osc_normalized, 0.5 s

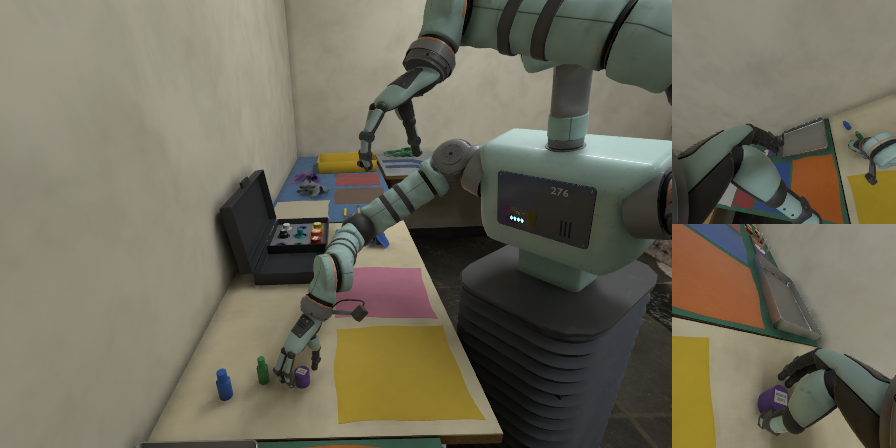R 616 -151 30, 0 0 -100, 100 10 0, 44, tips 13 11 105, 18 68 106, 3 68 105. L 497 -38 448, 0 0 -100, -100 0 0, 81, tips 13 10 103, 18 -89 104, 3 -90 105. Base. Camera 836 326 548, -51 -77 -38, -82 56 -4

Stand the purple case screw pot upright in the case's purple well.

[0.000, 0.000, 0.000, 0.000, 0.000, 0.000, 0.39, 0.001, 0.041, 0.000, 0.000, -0.054, 0.000, 0.000, -0.045, 0.000, 0.000, 0.000, 0.000, 0.000, 0.000, 0.000, -1.00, 0.000, 0.000, 0.000, 0.000, 0.000, 0.000, 0.000, 0.000, 0.000, 0.000, 0.000, 0.000]
